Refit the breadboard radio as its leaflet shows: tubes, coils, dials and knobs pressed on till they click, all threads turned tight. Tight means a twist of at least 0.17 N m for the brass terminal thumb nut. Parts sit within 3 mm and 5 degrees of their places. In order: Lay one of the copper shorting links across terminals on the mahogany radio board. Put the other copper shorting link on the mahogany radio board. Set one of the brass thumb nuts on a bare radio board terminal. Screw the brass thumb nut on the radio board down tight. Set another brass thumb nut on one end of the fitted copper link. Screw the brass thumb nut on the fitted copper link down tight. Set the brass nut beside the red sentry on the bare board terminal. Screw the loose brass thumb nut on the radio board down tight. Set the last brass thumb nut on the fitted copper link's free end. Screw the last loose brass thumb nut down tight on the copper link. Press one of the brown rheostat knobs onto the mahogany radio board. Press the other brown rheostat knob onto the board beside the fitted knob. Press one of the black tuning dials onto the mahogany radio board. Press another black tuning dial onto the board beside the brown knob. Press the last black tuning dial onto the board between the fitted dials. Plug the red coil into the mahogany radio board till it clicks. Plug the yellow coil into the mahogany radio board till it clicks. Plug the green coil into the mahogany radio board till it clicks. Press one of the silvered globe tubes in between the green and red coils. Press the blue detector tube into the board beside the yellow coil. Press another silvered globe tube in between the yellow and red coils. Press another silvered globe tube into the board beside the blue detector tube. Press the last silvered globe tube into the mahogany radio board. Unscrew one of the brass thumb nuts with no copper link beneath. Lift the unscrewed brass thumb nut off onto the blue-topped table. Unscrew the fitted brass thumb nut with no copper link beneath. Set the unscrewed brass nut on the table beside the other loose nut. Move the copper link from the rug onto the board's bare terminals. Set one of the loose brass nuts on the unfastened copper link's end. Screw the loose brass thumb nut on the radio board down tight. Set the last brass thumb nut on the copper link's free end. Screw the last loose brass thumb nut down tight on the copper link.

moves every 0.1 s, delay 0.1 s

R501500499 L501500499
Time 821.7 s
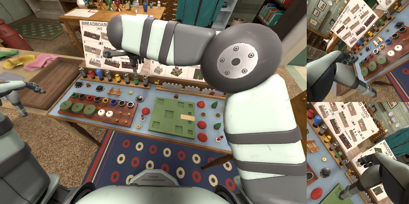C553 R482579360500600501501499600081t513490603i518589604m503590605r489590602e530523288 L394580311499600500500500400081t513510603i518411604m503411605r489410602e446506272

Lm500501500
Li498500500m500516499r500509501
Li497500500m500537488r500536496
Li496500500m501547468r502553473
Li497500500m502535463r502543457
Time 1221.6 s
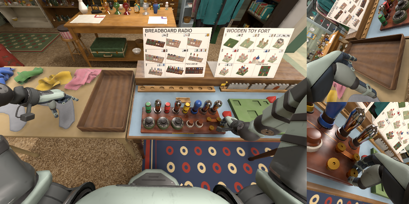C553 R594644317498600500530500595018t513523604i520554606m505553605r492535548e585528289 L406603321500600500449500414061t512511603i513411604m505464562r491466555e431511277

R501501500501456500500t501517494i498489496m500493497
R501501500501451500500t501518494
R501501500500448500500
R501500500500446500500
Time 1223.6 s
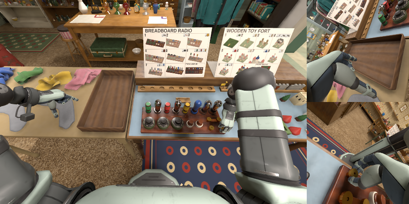C553 R594644317498600501472500404017t512524604i521554606m505553605r492537547e569554308 L406603321500600500449500414061t512511603i513411604m505464562r491466555e431511277

R501501500500502500500t500502500i499499500m500499500
R501501500500504500500t500499500i500501500m500501500
R501501500500507500500
R501501500500515500500t500499500i500500499m500501500
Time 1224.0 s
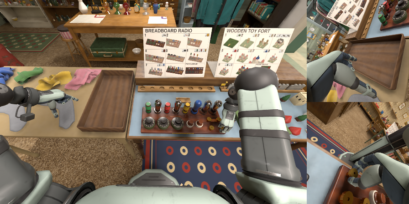C553 R594644317498600500468500405020t512522604i521556606m505555606r492537547e570554308 L406603321500600500449500414061t512511603i513411604m505464562r491466555e431511277

R501501500500531500500t500499500i500501500
R502501500500545500500t500496500i499503500m500503500
R502501499500552500500t500494500i499508500m500507500r500499503
R501501499500553500500t501495500i499506499r500498505
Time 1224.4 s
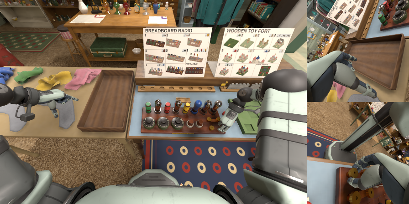C553 R594644318499600500427499432025t512520604i520558606m505557606r492537547e584551303 L406603321500600500449500414061t512511603i513411604m505464562r491466555e431511277

R501501500500552500500t501498500i500503500r500498506
R501501500500552500500r500499505
R502501499500552500500i500499500r500499503
R502501499501552500500
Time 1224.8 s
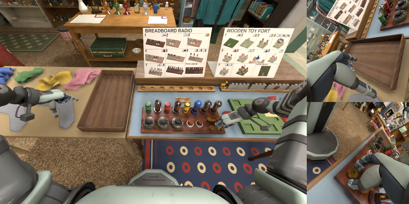C553 R594644318499600500400499503033t512517604i520563606m505562606r492534554e597545293 L406603321500600500449500414061t512511603i513411604m505464562r491466555e431511277

R502501499501552500500r500500501
R502501499500551500500r500500501
R501501499500552500500
R501501499500552500500
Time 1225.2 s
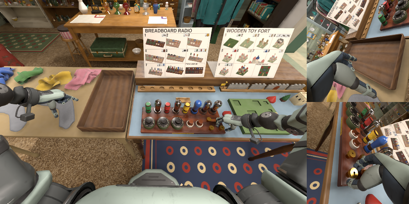C553 R594644318498600500430499571033t513517604i520562605m505562606r492534555e601537284 L406603321500600500449500414061t512511603i513411604m505464562r491466555e431511277

R502500499500552500500
R502500499500550499500
R501501499500545499500
R501501499500540499500e474489512
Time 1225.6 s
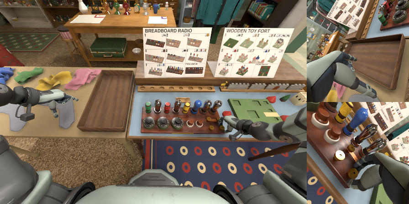C553 R594644318498600500496500600033t513517604i520562605m505562606r492534556e598530282 L406603321500600500449500414061t512511603i513411604m505464562r491466555e431511277

R501501499500537500500
R501501499500535500500
R501501499500533500500
R501501500500533500500
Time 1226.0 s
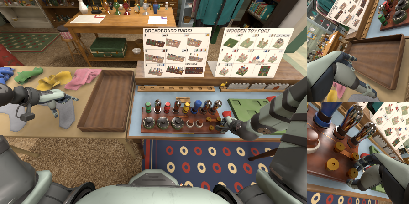C553 R594644317498600500552501586033t513517604i520562605m505562606r492534556e579527292 L406603321499600500449500414061t512511603i513411604m505464562r491466555e431511277

R501501499500535500500
R501501499500537499500
R501501499500541499500
R501501500500547500500
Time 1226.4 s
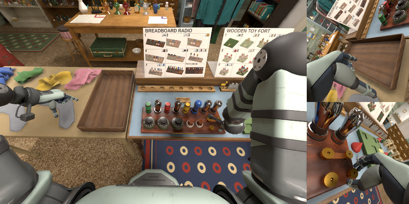C553 R594644317498600500584502554033t513517604i520562605m505562606r492534556e563529298 L406603321499600500449500414061t512511603i513411604m505464562r491466555e431511277

R501501500500552500500
R501501499500553499500
R500501499500543499500
R500501499500523500500
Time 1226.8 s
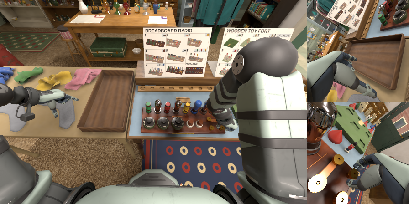C553 R594644317499600500598501479033t513517604i520562605m505562606r492534556e555533301 L406603321500600500449500414061t512511603i513411604m505464562r491466555e431511277

hold
hold
R501501499500499500500t500501500i500499500m500498500
Rt500505500i500495500m500494500
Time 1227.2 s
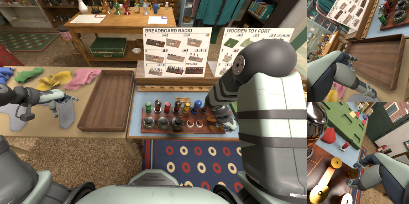C553 R594644317499600500596501473033t513517604i520562605m505562606r492534556e556533301 L406603321500600500449500414061t512511603i513411604m505464562r491466555e431511277

R502501499500499500500t500508500i500492500m500491500
Rt500510500i500494500m500494500
Rt500504500i500495500m500494500
Rt500502499i500498499m500498499
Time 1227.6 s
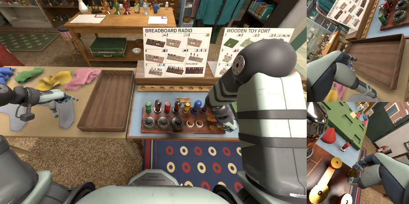C553 R594644317499600500596501474020t512522605i520555606m505554606r492534556e556533301 L406603321500600500449500414061t512511603i513411604m505464562r491466555e431511277

Rt501509497i499495498m500495497r500500498
R501501499500496500500t502517495i499493498m500493497
R501501499501477500500t502519494i499492498m500492497r500500497
R502501499501458500500t502519494i499492498
R502501499500449500500i499492498m500492497r500500498
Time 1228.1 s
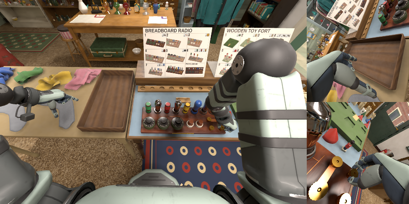C553 R594644317499600500599501487017t513523604i520554605m505553605r492534553e555533300 L406603321500600500449500414061t512511603i513411604m505464562r491466555e431511277

R502501499500448500500r500500498
R502501500500454501500t500518494i498491497r500500498e520492494
R502501500500461501500
R502501500500464501500r500500498e540491488
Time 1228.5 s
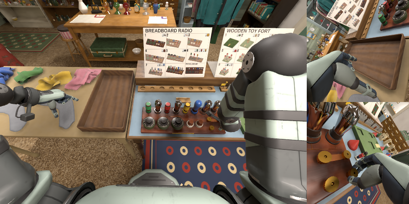C553 R594644317499600500583501555017t514524604i520554605m505552605r492534551e560530298 L406603321500600500449500414061t512511603i513411604m505464562r491466555e431511277

R502501499501465500500
R502501499501466500500
R502501500500467501500t499518494r500501498
R502501500500465501500
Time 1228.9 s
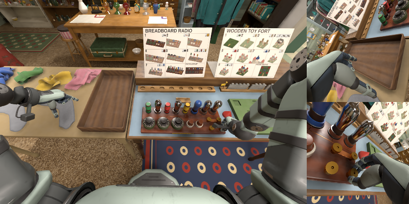C553 R594644317499600501546500589017t514524604i520554605m505552605r492534549e580528292 L406604321500600500449500414061t512511603i513411604m505464562r491466555e431511277

R501501500501462501500
R501501500501459501500
R502501501501454501500r500501499
R501501501500449500500
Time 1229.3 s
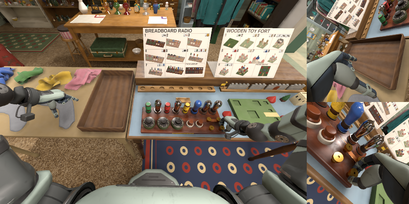C553 R594644318499600501494499600017t514524604i520554605m505552605r492535547e598530282 L406604321500600500449500414061t512511603i513411604m505464562r491466555e431511277

R501500501500446500500
R501501500500446501500
R501501500501446501500
R501501500500446500500
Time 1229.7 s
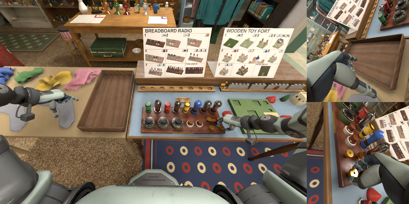C553 R594644318499600501428499569017t514524604i520554605m505552605r492536546e602536283 L406604321500600500449500414061t512511603i513411604m505464562r491466555e431511277

R501501500500446500500t498518494
R501501500500446500500
R501501500500446500500
R501501500500445500500
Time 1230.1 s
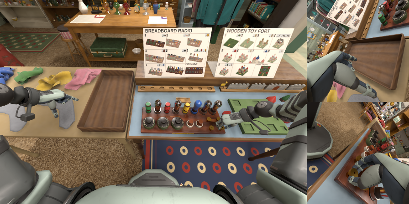C553 R594644318499600502400499499017t513524604i520554605m505553605r492536546e598544292 L406604321500600500449500414061t512511603i513411604m505464562r491466555e431511277

R501501500499446500500
R501501500499445500500
R501501499500446500500
R501501499500449500500
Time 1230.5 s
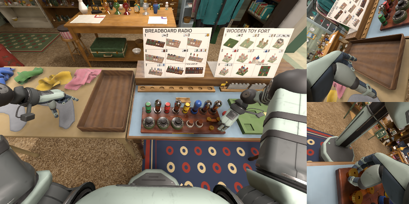C553 R594644318498600501430500429017t513524604i520554605m505553605r492536546e585551302 L406604321499600500449500414061t512511603i513411604m505464562r491466555e431511277

R501500500500467499500
hold
R501501500500498500500
hold
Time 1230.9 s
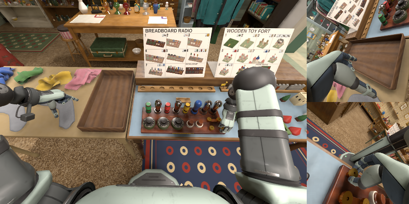C553 R594644317498600501471501404017t512524604i520554605m505553605r492536546e569554308 L406604321500600500449500414061t512511603i513411604m505464562r491466555e431511277

Rt500513496i499493498m500493497
R501500500500501500500t500504499i500498499m500498499
R501500500500502500500t500499500i500501500m500501500
R501501500500506500500
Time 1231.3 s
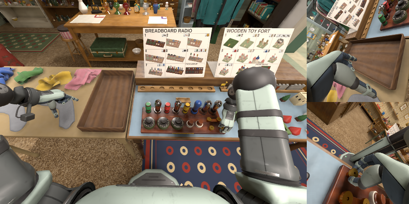C553 R594644317498600501471500404018t512524604i520555605m505554606r492536546e569554308 L406604321500600500449500414061t512511603i513411604m505464562r491466555e431511277

R501501500500513500500t500499500
R501501500500528500500t500499500i499500500m500501500
R501501500500543500500t500497500i500502500m500502500
R502501500500551500500t500494500i500506500m500508499r500499503
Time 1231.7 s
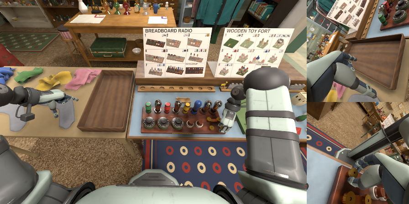C553 R594644318499600501451500413022t512522604i520557605m505556606r492536546e578552305 L406604321500600500449500414061t512511603i513411604m505464562r491466555e431511277

R502501500500552501500t500495500i500507499m500507499r500498505
R501500499500553501500i500504500m500504500r500498506
R501501499500552500500i500501500r500499505
R502501499500552500500i500499500r500500504e517477476
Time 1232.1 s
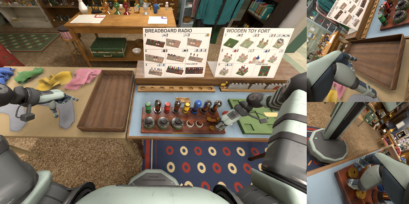C553 R594644318498600501404498471033t512517604i520563605m505563605r492534551e595547295 L406604321500600500449500414061t512511603i513411604m505464562r491466555e431511277

R502501499500552500500i500499500
R502501499500551500500
R501501499500552500500
R501501499500552500500
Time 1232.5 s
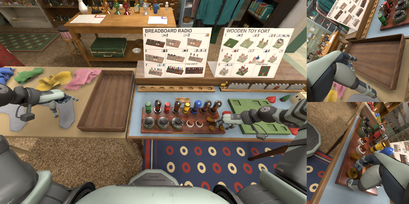C553 R594644318498600500411498545033t512517604i520562605m505562606r492534555e601539286 L406604321500600500449500414061t512511603i513411604m505464562r491466555e431511277

R502501499500552500500
R502501499500552500500
R502500499500551499500
R501500499500546499500
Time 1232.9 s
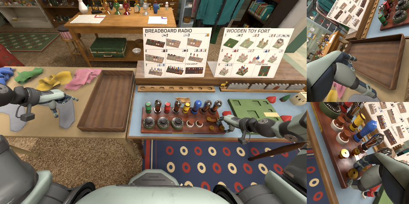C553 R594644318498600500467499594033t512517604i520562605m505562606r492534555e601532280 L406604321500600500449500414061t512511603i513411604m505464562r491466555e431511277

R501501499501541499500e474489513
R501502499500537500500
R501501499500535500500
R501500499500534500500
